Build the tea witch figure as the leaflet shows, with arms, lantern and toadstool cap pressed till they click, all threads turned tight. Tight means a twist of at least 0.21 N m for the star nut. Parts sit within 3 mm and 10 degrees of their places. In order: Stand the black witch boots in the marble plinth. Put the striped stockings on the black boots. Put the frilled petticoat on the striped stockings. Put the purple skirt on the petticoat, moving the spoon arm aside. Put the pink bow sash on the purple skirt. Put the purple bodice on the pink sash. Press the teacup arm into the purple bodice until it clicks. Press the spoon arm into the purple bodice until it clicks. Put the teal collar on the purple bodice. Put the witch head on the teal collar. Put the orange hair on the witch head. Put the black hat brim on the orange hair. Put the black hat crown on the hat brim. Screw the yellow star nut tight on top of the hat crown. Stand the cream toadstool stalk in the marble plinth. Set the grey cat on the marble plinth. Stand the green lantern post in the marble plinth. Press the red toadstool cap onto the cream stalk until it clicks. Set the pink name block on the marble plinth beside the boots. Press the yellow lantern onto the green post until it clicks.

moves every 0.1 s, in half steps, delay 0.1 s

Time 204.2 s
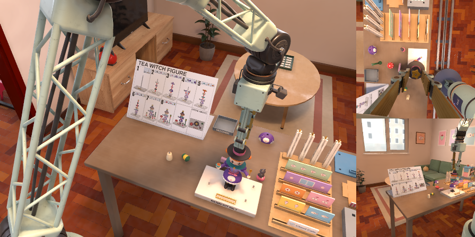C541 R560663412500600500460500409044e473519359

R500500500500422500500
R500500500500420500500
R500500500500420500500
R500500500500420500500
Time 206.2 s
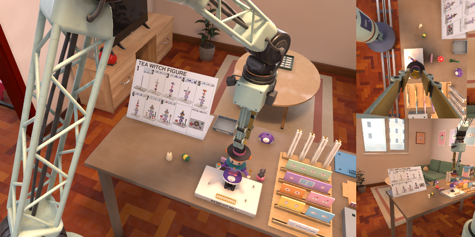C541 R560663412500600500548500588044e473519359

R501500503500424500500
R499500502500428500500
R500500500500440500500
R500500500500466500500
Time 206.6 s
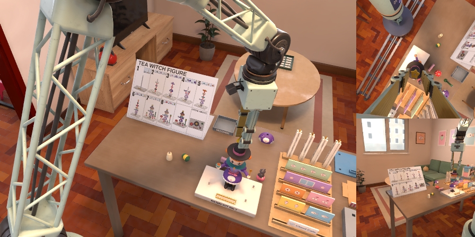C541 R560663413500600500492500600044e473519359

R500500500
hold
hold
R500500500500500500478
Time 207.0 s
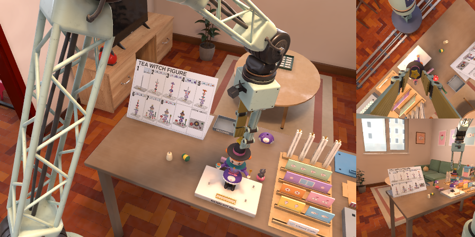C541 R560663413500600500476500597044e473519359

hold
hold
hold
hold
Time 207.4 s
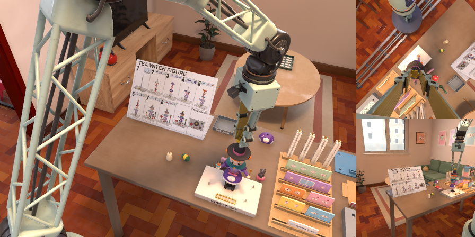C541 R560663413500600500476500597030e473519359

hold
R500500500500506500500
R502500501500530500490
R502500501500556500500
R502500501500574500500
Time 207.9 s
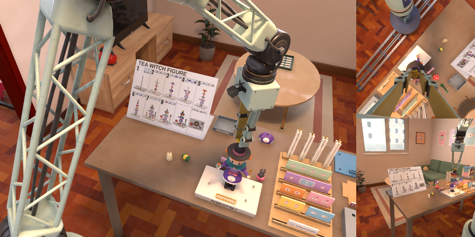C541 R560663413500600500486500599029e473519359

R502500501500580500500
R502500501500582500500
R502500501500582500500
R500500500500582500500
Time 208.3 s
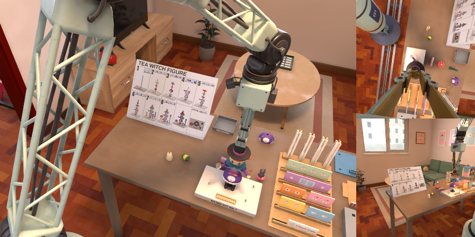C541 R560663413500600500536500593029e474519359

R500500500500582500500
R500500500500580500500
R500500500500580500500
R500500500500582500500
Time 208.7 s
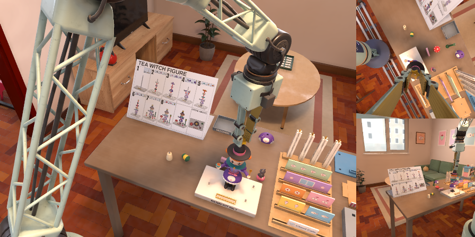C541 R560663412500600500584500554029e474519359

R500500500500582500500
R500500500500582500500
R500500500500582500500
R500500500500582500500
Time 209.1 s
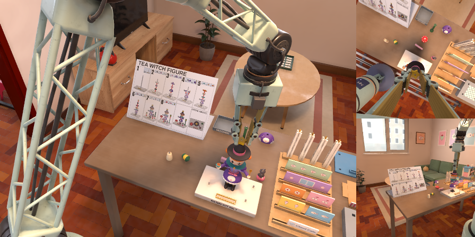C541 R560664412500600500599500487029e474519359

R500500500500582500500
R500500500500582500500
R498500499500582500500
R497500501500582500500
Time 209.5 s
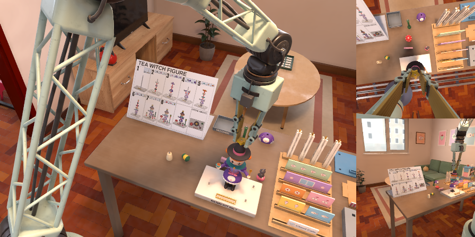C541 R560664412500600500573500432029e474519359

R497500501500582500500
R497500501500582500500
R499500502500580500500
R499500502500580500500
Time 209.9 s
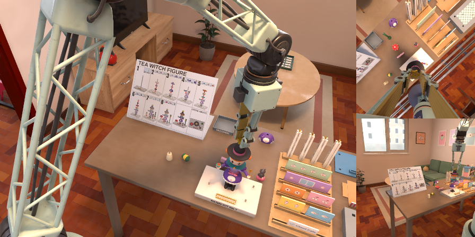C541 R560664412500600500527500404029e474519358

R499500502500580500500
R499500502500580500500
R499500502500580500500
R499500502500580500500
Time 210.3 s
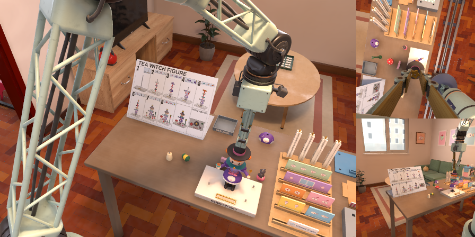C541 R560664412500600500461500408029e473519358

R499500502500580500500
R499500502500580500500
R499500502500580500500
R499500502500580500500
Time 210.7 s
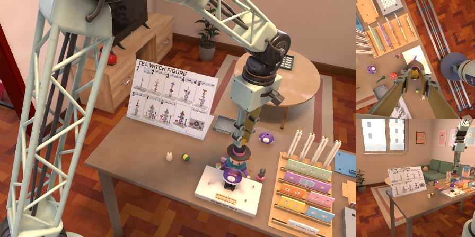C541 R560664412500600500415500447029e473519358

R499500502500580500500
R499500502500580500500
R499500502500580500500
R501500503500582500500
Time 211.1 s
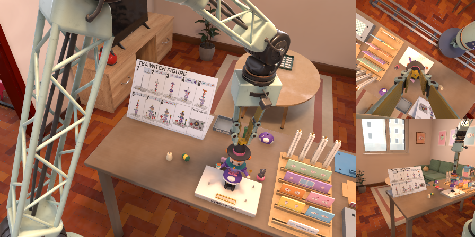C541 R560664412500600500400500503029e473519358

R501500503500582500500
R501500503500576500500
R499500502500570500500
R499500502500550500500
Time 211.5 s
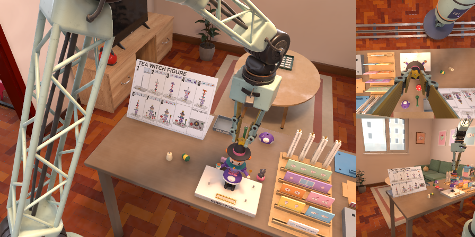C541 R560664412500600500419500558029e473519359

hold
R499500502500508500500
hold
hold
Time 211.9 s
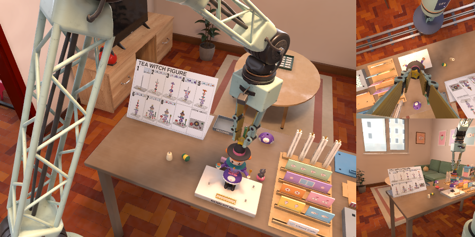C541 R560664413500600500432500574030e473519359

R497500501502502501517
hold
hold
R500500500500502500500
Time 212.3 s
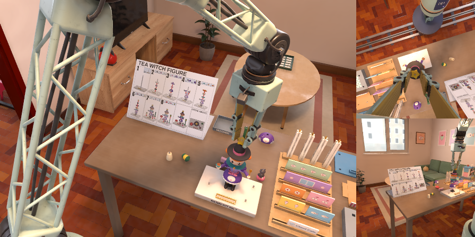C541 R560664413500600500433500574040e473519359

R501498498
R497482501500498500500
R492462507499496502500
R467458521495488504500
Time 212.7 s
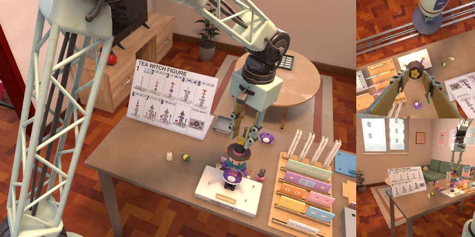C541 R559662413500600500433500574047e472519358

R441472538492476507507
R426500550490468510500
R426532552488466509500
R431554552487464511500
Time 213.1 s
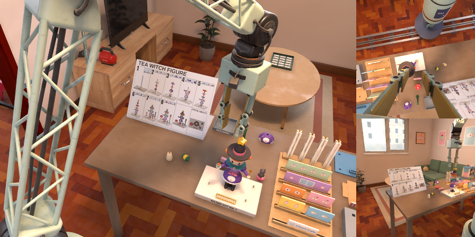C541 R548656420497600495423501563049e467518361

R431560552489464512500
R435564548490466510500
R436566547489468507500
R436566547490468506500
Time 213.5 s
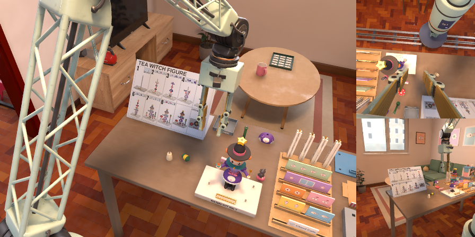C541 R534669431494598484409501540054e469522374

R438566548490468506500
R438566548488468505500
R438566548488468505500
R439566546489468503500
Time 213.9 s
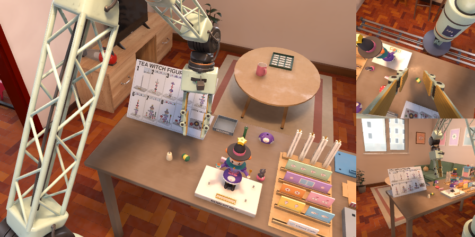C541 R520684441496596472401501517054e468528391

R439566546490468501500
R439568546490470501500
R443570543490470501500
R449574540491472499500
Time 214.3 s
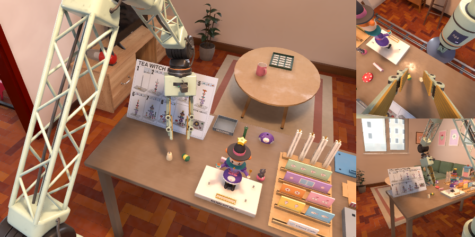C541 R507698451503593462400501492054e464537409

R454574536494476499500
R467564525496484500500
R483548513500492500500
R494528503
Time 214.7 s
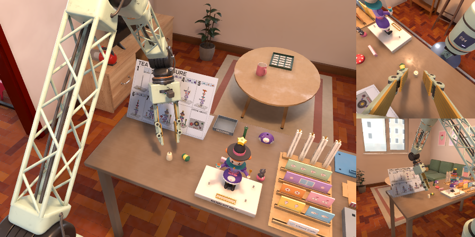C541 R497714459512589457403500474054e460547425

R498508499503498502500
hold
hold
R503520490
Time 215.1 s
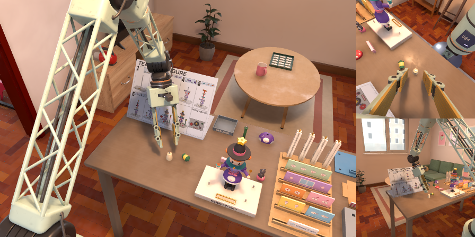C541 R497717459512590457404500473054e460549427

R506542481
R508556474
R506552473
R506542481
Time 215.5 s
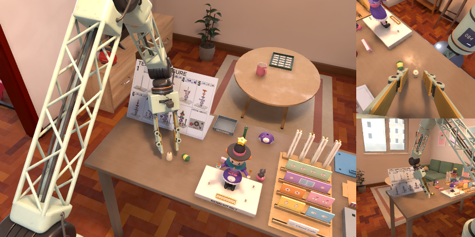C541 R498725456512590457404500473054e462552430

R505530487
R502514492
R499504497
hold
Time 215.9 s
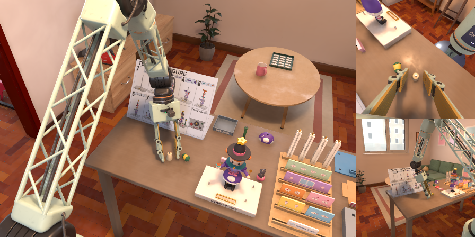C541 R499732452512590457404500473054e465555432

hold
R500500500500500500468
hold
hold
hold
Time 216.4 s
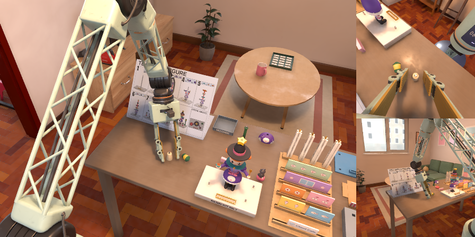C541 R499732452512590458404500473052e465555432

hold
hold
R503496499
R512478491500496500500
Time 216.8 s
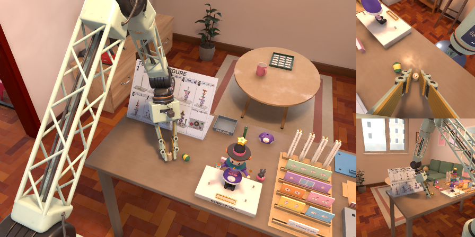C541 R499732452512590458404500473027e465555432

R526460475500490500500
R547456453500480500500
R567464435500472500500
R577474426498468499500
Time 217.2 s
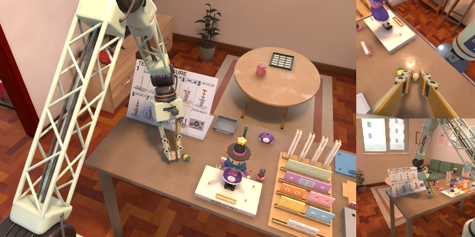C541 R504725447515590459406500465027e466549425

R580480424498466496500
R580486424498466496500
R579488423498466496500
R578488425499466495500
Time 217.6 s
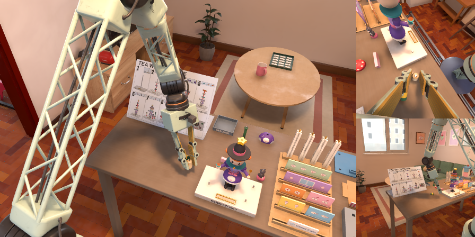C541 R519721433522591464416499446027e472541411

R573488429499468495500
R557490445498474496500
R538494462498482496500
R520496481
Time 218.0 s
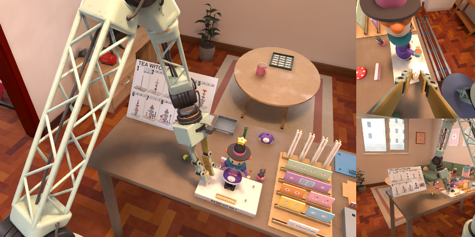C541 R535719417530591471431500427027e478536399

hold
hold
hold
R499512502
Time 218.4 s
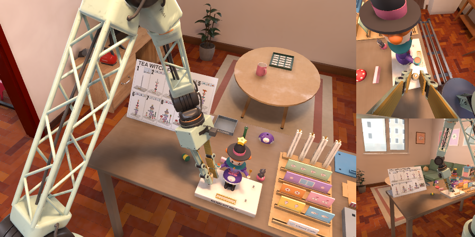C541 R539718414534590472435500424027e478536398

R499522502500498500500
R500522500
R500516500
R500512500
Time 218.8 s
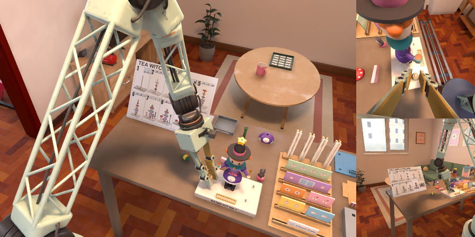C541 R539721414534590471436500423027e480538400

R500512500
R500512500
R500514500
hold
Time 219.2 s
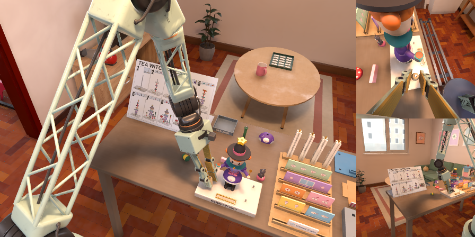C541 R539724414534590472436500423027e481539402

hold
hold
R500502500500500500518
hold
hold
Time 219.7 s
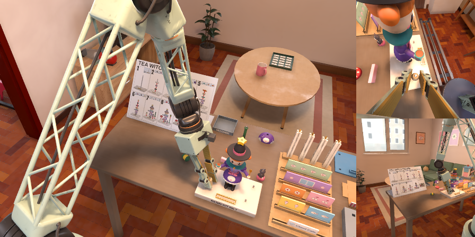C541 R539725414534590472436500423027e482540402

hold
hold
R500500500
R497488505
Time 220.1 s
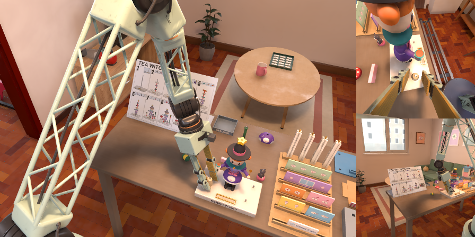C541 R539725414534590472436500423045e482540403

R490468513
R492450530500508500500
R505442551500516500500
R528454564499526502500
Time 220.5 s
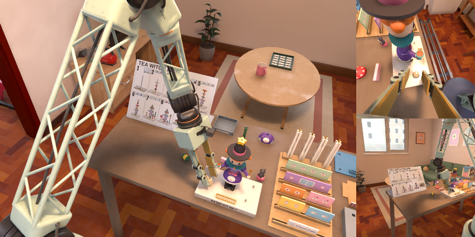C541 R538719417534590471435501424045e477537400

R556476562499534502500
R580496553499538502500
R594502538500538500500
R601500525501536498500
